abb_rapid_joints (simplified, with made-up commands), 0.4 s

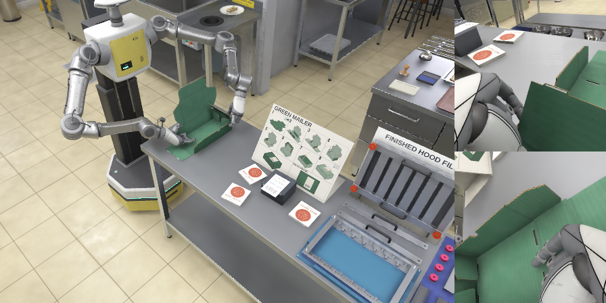R joints 41 52 -67 113 47 -23 128, 586 -27 45, -12 97 -20, 78 -4 -63, 62, tips 10 -4 133, 15 102 136, 7 47 80, -12 43 72. L joints 61 53 -64 87 99 -48 7, 695 167 56, -30 -30 -91, -79 61 5, 31, tips 14 -18 122, 16 -82 124, 6 -47 80, -11 -43 71. Torso joints 745. Base. Camera 1723 -946 1245, -50 54 -68, 73 68 -1
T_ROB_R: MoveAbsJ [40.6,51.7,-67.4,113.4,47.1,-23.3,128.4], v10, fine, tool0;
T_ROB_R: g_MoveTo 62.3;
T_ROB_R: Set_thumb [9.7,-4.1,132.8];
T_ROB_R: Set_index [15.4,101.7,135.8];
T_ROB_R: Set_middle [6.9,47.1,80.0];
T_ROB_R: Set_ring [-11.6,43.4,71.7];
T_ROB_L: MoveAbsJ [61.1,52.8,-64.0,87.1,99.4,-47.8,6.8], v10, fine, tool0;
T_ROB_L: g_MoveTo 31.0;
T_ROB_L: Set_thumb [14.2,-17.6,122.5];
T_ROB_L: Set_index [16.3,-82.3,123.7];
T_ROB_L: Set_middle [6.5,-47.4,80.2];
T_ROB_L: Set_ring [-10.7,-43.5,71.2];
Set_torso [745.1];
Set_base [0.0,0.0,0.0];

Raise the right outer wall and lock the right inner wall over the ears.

T_ROB_R: MoveAbsJ [39.3,50.1,-66.9,112.3,47.2,-26.1,131.4], v40, fine, tool0;
T_ROB_R: g_MoveTo 66.6;
T_ROB_R: Set_thumb [10.8,0.5,133.8];
T_ROB_R: Set_index [13.4,118.0,130.7];
T_ROB_R: Set_middle [6.9,47.1,80.1];
T_ROB_R: Set_ring [-10.4,48.4,77.3];
T_ROB_L: MoveAbsJ [61.0,52.5,-64.2,87.3,98.9,-47.3,7.7], v10, fine, tool0;
T_ROB_L: g_MoveTo 16.5;
T_ROB_L: Set_thumb [15.2,-26.6,121.5];
T_ROB_L: Set_index [16.3,-81.4,123.6];
T_ROB_L: Set_middle [6.3,-46.7,79.5];
T_ROB_L: Set_ring [-10.7,-43.5,71.0];
Set_torso [743.7];
Set_base [0.1,0.0,0.0];
